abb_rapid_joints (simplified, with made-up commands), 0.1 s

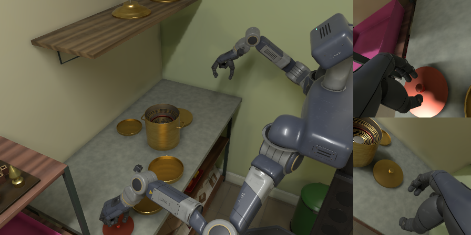R joints 53 79 -53 92 68 -91 14, 544 -269 288, 0 0 -100, 97 25 0, 54, tips 15 12 125, 24 81 125, 6 81 125, -10 40 66, -21 39 59. L joints 79 65 -87 81 37 -62 49, 508 517 49, 0 0 -100, -76 -65 0, 33, tips 15 -23 125, 24 -71 125, 6 -71 125, -10 -40 66, -21 -39 59. Torso joints 525. Base. Camera -68 898 970, 50 -64 -58, -80 -61 -1
T_ROB_R: MoveAbsJ [53.3,79.0,-53.3,92.3,68.0,-90.5,13.8], v10, fine, tool0;
T_ROB_R: g_MoveTo 53.7;
T_ROB_R: Set_thumb [15.0,12.5,124.6];
T_ROB_R: Set_index [24.3,81.1,125.3];
T_ROB_R: Set_middle [6.3,81.3,125.2];
T_ROB_R: Set_ring [-9.9,39.9,65.7];
T_ROB_R: Set_little [-21.0,39.3,59.3];
T_ROB_L: MoveAbsJ [79.4,64.6,-87.0,81.2,37.5,-62.3,48.6], v10, fine, tool0;
T_ROB_L: g_MoveTo 33.1;
T_ROB_L: Set_thumb [15.2,-23.0,124.7];
T_ROB_L: Set_index [23.6,-71.0,125.5];
T_ROB_L: Set_middle [6.0,-71.2,125.3];
T_ROB_L: Set_ring [-9.8,-39.9,66.5];
T_ROB_L: Set_little [-20.9,-39.4,59.2];
Set_torso [524.7];
Set_base [0.0,0.0,0.0];

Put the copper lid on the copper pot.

T_ROB_R: g_MoveTo 53.9;
T_ROB_R: Set_thumb [14.9,12.6,124.6];
T_ROB_R: Set_index [24.2,81.1,125.3];
T_ROB_R: Set_middle [6.3,82.0,125.2];
T_ROB_R: Set_ring [-9.9,39.9,65.8];
T_ROB_R: Set_little [-20.9,39.6,58.9];
T_ROB_L: MoveAbsJ [79.3,62.8,-87.8,80.0,35.7,-60.6,48.8], v150, fine, tool0;
T_ROB_L: g_MoveTo 32.6;
T_ROB_L: Set_thumb [15.3,-23.0,124.7];
T_ROB_L: Set_index [23.6,-70.1,125.0];
T_ROB_L: Set_middle [6.0,-70.4,124.9];
T_ROB_L: Set_ring [-9.8,-40.0,66.8];
T_ROB_L: Set_little [-21.4,-39.6,59.0];
Set_base [0.0,0.1,0.0];
